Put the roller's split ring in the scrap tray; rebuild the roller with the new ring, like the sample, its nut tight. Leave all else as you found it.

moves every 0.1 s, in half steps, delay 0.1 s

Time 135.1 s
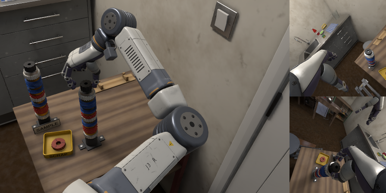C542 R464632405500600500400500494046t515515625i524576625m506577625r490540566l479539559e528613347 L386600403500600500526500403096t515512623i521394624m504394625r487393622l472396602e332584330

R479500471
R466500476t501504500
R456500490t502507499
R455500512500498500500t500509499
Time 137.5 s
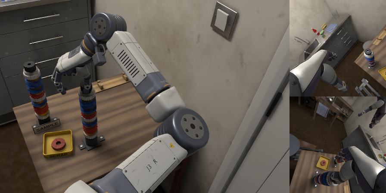C542 R457632399500600500400500493045t517516625i524576625m506577625r490540566l479539559e528614347 L386600403500600500526500403096t515512623i521394624m504394625r487393622l472396602e332584330

R540502492t499501499e524498479
R559500522t500497500
R549502553
R523504553
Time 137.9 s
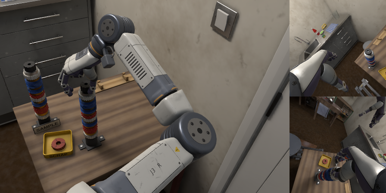C542 R464632399500600500400500493043t515519624i524576625m506577625r490540566l479539559e532614343 L386600403500600500526500403096t515512623i521394624m504394625r487393622l472396602e332584330

R506504530
Rt500499500
hold
hold
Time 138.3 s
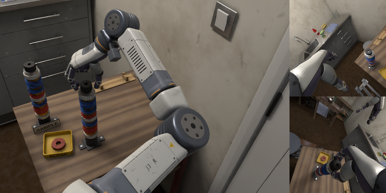C542 R466633405500600500400500493044t515517624i524576625m506577625r490540566l479539559e529614346 L386600403500600500526500403096t515512623i521394624m504394625r487393622l472396602e332584330

hold
R497500503
R497500503
hold
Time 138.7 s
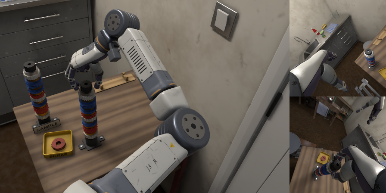C542 R466633405500600500400500493044t515517624i524576625m506577625r490540566l479539559e529614346 L386600403500600500526500403096t515512623i521394624m504394625r487393622l472396602e332584330

hold
Rt500506500i499494500m500494500
Rt500512500i499488500m500488500
Rm500488500
Ri500496500m500496500
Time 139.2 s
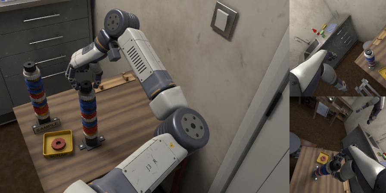C542 R466633405500600500400500493034t515522624i524571625m506571625r490540566l479539559e529614346 L386600403500600500526500403096t515512623i521394624m504394625r487393622l472396602e332584330

Rt500504499i500499499m500500499r500500499
Rt501511497i499497498m500497497r500500497l500500498
R500500500500504500500t501515496i499494498m500494497
R500500500500524500500i499493498r500500497l501500497
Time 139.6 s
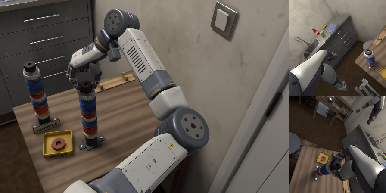C542 R466633405500600500400500494029t515525624i523569625m506569625r490540564l479539558e529614346 L386600403500600500526500403096t515512623i521394624m504394625r487393622l472396602e332584330

R500500500500548500500t501516496i499490498m500491498r500500497
R500500500500572500500t502516496l501501497
R500500500500586500500r500500497
R500500500500594500500i499492498l500500498
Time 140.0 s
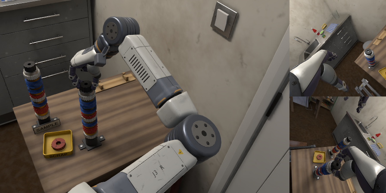C542 R466633405501600500409501540028t515525624i524568625m507568625r490540561l479540555e536613339 L386600403500600500526500403096t515512623i521394624m504394625r487393622l472396602e332584330

R500500500500596500500m499492497r500500497l500500498
R500500500501596502500e512482487
R500500500501596502500
R500500500500596500500r499501498l500501499
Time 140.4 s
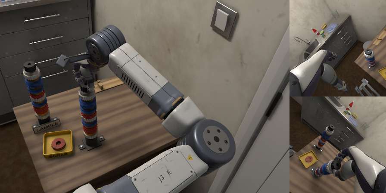C542 R466633405500600500448500586028t515525624i524568625m506568625r491540558l479540553e540611336 L386600403500600500526500403096t515512623i521394624m504394625r487393622l472396602e332584330

R499500503500596500500
R501500502500596500500
R501500502500594500500t504516495r500502499l500501499
R501500502500582500500e445498549
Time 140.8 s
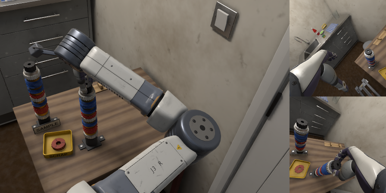C542 R465633405500600500515500599028t514525624i524568625m506569625r490541557l479541552e534611342 L386600403500600500526500403096t515512623i521394624m504394625r487393622l472396602e332584330

R501500502500564500500e460484536
R502498499500536500500t507517496
R502498499499514498500
Rt510517496
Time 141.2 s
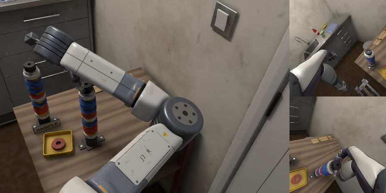C542 R465633405500600500550500586027t511526623i524567625m506568625r490543556l478541551e526609350 L386600403500600500526500403096t515512623i521394624m504394625r487393622l472396602e332584330

hold
Rt508513497i498495499m500494498
Rt502504500i499498500m500498500
Rt499499500i500501500m500501500
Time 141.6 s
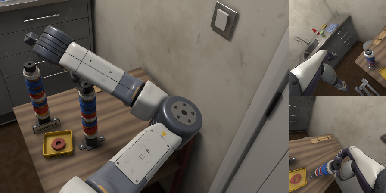C542 R465633405500600500550500586027t511525624i524567625m506568625r490543556l478541551e525609350 L386600403500600500526500403096t515512623i521394624m504394625r487393622l472396602e332584330

Rt500497500i500503500m500503500
Rt500496500i500505500m500505500
Rt503493500i500508500m500507500r500500503l500500503
Rt503495500i499506500r500499504l500499503
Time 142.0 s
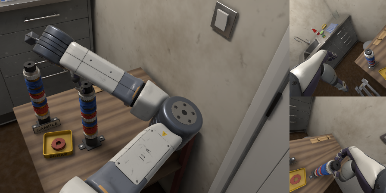C542 R466632405500600500551500586035t510521624i525571625m506572625r490543556l478541551e525609350 L386600403500600500526500403096t515512623i521394624m504394625r487393622l472396602e332584330

Rt503497500r500498507l501498506
Rt502499500r500499504l500499503
Rr500501503l500500503
Rt501494500i500506500m500506500r500500502l500500502
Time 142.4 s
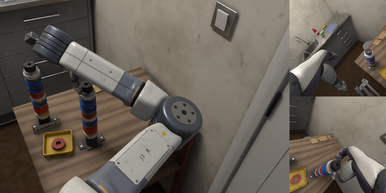C542 R466633405500600500551500586044t514517624i524576625m506576625r490541562l478540556e525609350 L386600403500600500526500403096t515512623i521394624m504394625r487393622l472396602e332584330

R500492500t501483500i500518500m500518500e504486499
R500480500t501472499i500525500m500528500e501476502
R499462496i500520500m500524500r500500502l501500501e503466501
R496452489r500500502e501460502
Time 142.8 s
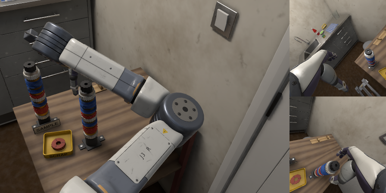C542 R466630405500600500551500586087t515496624i524597626m506598626r490541564l478540558e525607350 L386601403500600500526500403096t515512623i521394624m504394625r487393622l472396602e332584330

R492448473i500505498r500499501e503450497 Le500494500
R489454457i500503499l500499501e504448494
R486456450e506448492
R486460450e502452493
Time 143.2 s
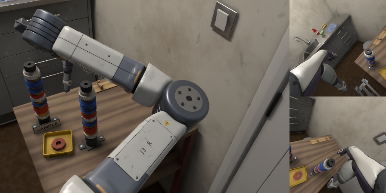C542 R464619399500600500551500586096t515488623i524604625m506607626r490540566l479539559e526597350 L386600403500600500526500403096t515512623i521394624m504394625r487393622l472396602e332584330

R488472460e502462493
R492482473e501476496
R497492486e501490497
Re501492497
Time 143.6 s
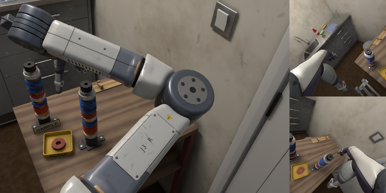C542 R462614391500600500551500586096t515488623i524606624m506607626r490540566l479539560e526589348 L386600403500600500526500403096t515512623i521394624m504394625r487393622l472396602e332584330

hold
hold
hold
hold
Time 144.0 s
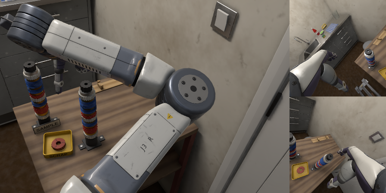C542 R462614391500600500551500586096t515488623i524606624m506607626r490540566l479539560e526588348 L386600403500600500526500403096t515512623i521394624m504394625r487393622l472396602e332584330

hold
hold
hold
hold
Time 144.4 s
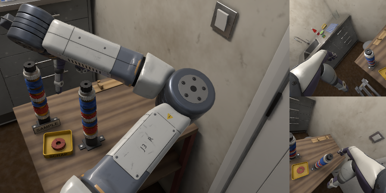C542 R462614391500600500551500586096t515488623i524606624m506607626r490540566l479539560e526588348 L386600403500600500526500403096t515512623i521394624m504394625r487393622l472396602e332584330

hold
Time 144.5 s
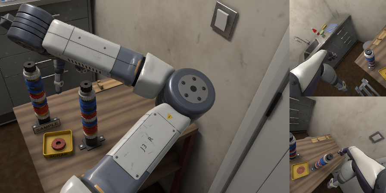C542 R462614391500600500551500586096t515488623i524606624m506607626r490540566l479539560e526588348 L386600403500600500526500403096t515512623i521394624m504394625r487393622l472396602e332584330

hold
hold
hold
hold
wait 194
done
